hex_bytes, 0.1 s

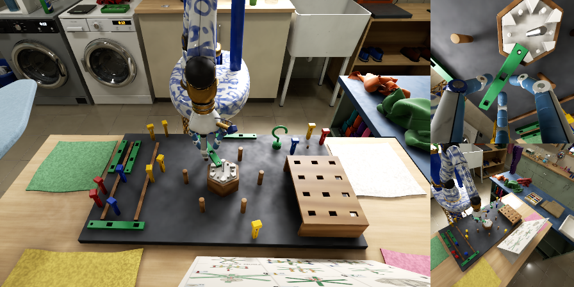R -32 526 535, 2 100 0, -90 2 -43, 34, tips 0 -28 147, 20 12 146, -20 12 146. Base. Camera 614, -1 69 73, 100 1 0

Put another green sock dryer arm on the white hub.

800800800800800800BA180080C801800800800800800800800800800
